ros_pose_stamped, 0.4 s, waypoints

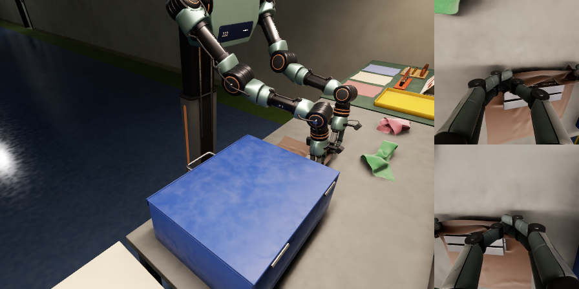R 615 -82 863, 13 19 -97, 1 -98 -19, 0, tips 0 -3 146, 12 0 146, -12 5 147. L 606 81 863, 10 -21 -97, -1 -98 21, 0, tips 0 5 146, 12 1 146, -12 -5 148. Base. Camera 832 -922 1458, -56 64 -54, 75 66 0
right_pose: {position: {x: 0.6152, y: -0.0824, z: 0.8625}, orientation: {x: -0.993, y: 0.000, z: -0.068, w: 0.094}}
right_gripper: {position: 0.0000}
right_thumb: {thumb_x: 0.0000, thumb_y: -0.0030, thumb_z: 0.1456}
right_index: {index_x: 0.0115, index_y: -0.0002, index_z: 0.1461}
right_middle: {middle_x: -0.0115, middle_y: 0.0046, middle_z: 0.1472}
left_pose: {position: {x: 0.6063, y: 0.0813, z: 0.8631}, orientation: {x: 0.993, y: -0.001, z: 0.051, w: 0.105}}
left_gripper: {position: 0.0000}
left_thumb: {thumb_x: 0.0000, thumb_y: 0.0047, thumb_z: 0.1459}
left_index: {index_x: 0.0115, index_y: 0.0014, index_z: 0.1456}
left_middle: {middle_x: -0.0115, middle_y: -0.0047, middle_z: 0.1475}
base: {forward: 0.0000, left: 0.0000, turn_left: 0.000}

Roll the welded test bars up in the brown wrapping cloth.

right_pose: {position: {x: 0.6163, y: -0.0834, z: 0.8616}, orientation: {x: -0.993, y: 0.000, z: -0.067, w: 0.094}}
right_thumb: {thumb_x: 0.0000, thumb_y: 0.0198, thumb_z: 0.1317}
right_index: {index_x: 0.0115, index_y: -0.0169, index_z: 0.1363}
right_middle: {middle_x: -0.0115, middle_y: -0.0152, middle_z: 0.1368}
left_pose: {position: {x: 0.6063, y: 0.0815, z: 0.8629}, orientation: {x: 0.993, y: 0.000, z: 0.050, w: 0.105}}
left_gripper: {position: 0.0001}
left_thumb: {thumb_x: 0.0000, thumb_y: -0.0200, thumb_z: 0.1306}
left_index: {index_x: 0.0115, index_y: 0.0164, index_z: 0.1366}
left_middle: {middle_x: -0.0115, middle_y: 0.0167, middle_z: 0.1361}
base: {forward: 0.0001, left: 0.0000, turn_left: 0.000}
